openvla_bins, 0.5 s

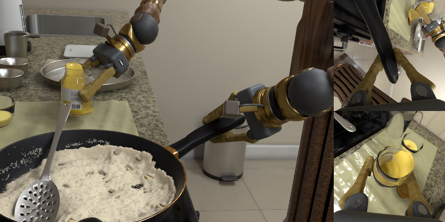R -199 -50 1007, -69 67 -28, -61 -32 73, 73. L 90 31 849, -63 29 72, -37 -93 5, 18. Camera 415, 7 -93 -36

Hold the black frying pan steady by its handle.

127 144 134 128 128 128 162 128 128 128 128 128 128 0
